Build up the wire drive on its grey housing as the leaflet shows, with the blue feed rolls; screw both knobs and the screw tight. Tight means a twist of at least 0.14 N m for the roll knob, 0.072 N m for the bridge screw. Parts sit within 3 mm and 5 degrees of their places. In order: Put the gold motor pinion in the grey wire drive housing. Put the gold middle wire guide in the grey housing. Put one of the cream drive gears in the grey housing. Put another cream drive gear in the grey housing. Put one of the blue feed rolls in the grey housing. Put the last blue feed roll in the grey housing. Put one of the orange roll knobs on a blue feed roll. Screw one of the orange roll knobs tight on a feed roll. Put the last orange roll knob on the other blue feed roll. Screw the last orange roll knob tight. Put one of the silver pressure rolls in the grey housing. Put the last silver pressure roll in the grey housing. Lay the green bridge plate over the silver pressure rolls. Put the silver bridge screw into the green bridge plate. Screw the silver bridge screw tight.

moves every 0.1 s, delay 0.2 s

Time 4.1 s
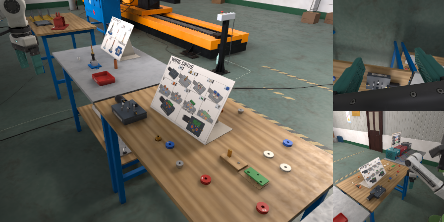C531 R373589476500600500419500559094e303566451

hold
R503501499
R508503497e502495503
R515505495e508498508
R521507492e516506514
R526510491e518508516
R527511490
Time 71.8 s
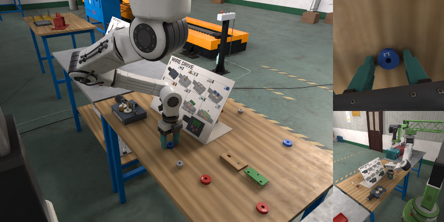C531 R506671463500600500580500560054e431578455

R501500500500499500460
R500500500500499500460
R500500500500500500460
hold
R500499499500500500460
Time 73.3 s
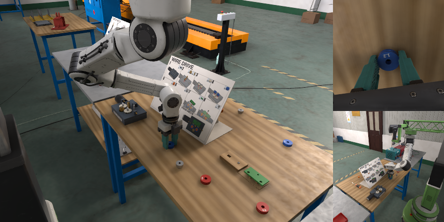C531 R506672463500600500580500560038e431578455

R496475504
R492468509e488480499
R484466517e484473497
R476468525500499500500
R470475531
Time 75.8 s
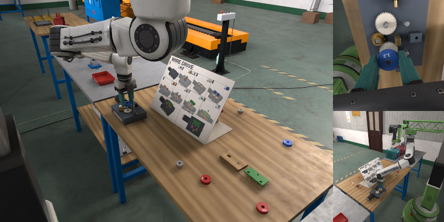C531 R454652519500600500578500562038e421556453

R501510500
R500507500
R499504500
R500502500
R500503500
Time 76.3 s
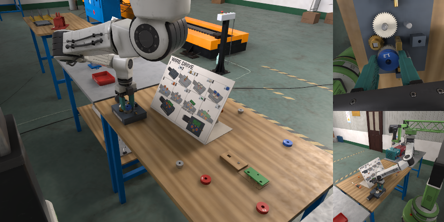C531 R454657519500600500579500562038e422559454

hold
hold
hold
R500503500
R500506500
R500505500
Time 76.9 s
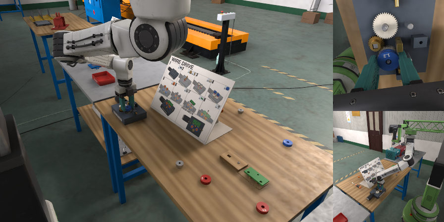C531 R454658519500600500579500562038e422560454

R500503500500500500514
R500501500500500500504e500497501
hold
hold
hold
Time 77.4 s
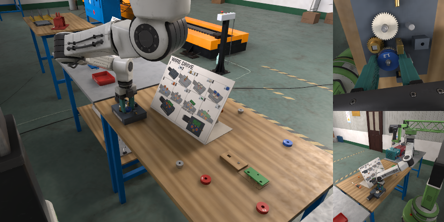C531 R454660519500600500579500562038e423560454

hold
hold
hold
R500492500
R501484499500500500512
R503480498
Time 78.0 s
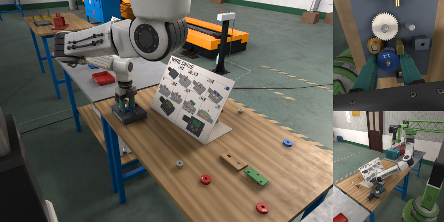C531 R454660519500600500579500562042e422560454

R508480497
R519485492
R529491485
R538496477e501493504
R543499471500501500500
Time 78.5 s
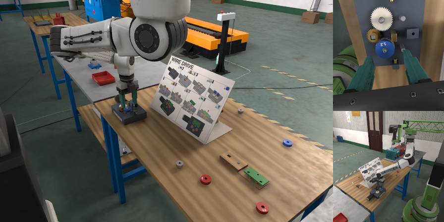C531 R458651517500600500578500562054e421555453

R545500467
R544500465
R544499464500500500500
R544499464
R543500463e512507514
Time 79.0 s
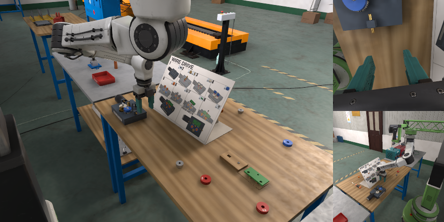C531 R482650499500600500579500561054e423555457

R543500463
R543500464500501500500
R543500464
R544500464
R545500465
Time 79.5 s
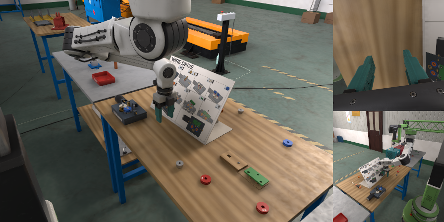C531 R505650480500600501580500561054e431561465

R545499466
R546499467
R548500469
R549500471500501500500
R550500474e554530511
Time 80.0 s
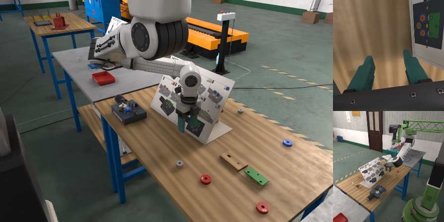C531 R529650461500600500580500561054e452575476

R551500476
R552500479
R553500483
R555500488
R556501491500501499500
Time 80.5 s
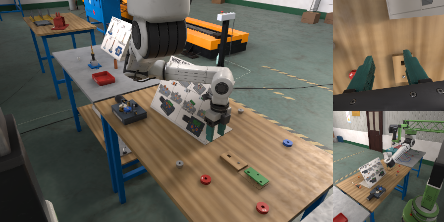C531 R557650448499600500580501560054e484589480

R556501496
R556501501
R556502507
R556503511
R555503516
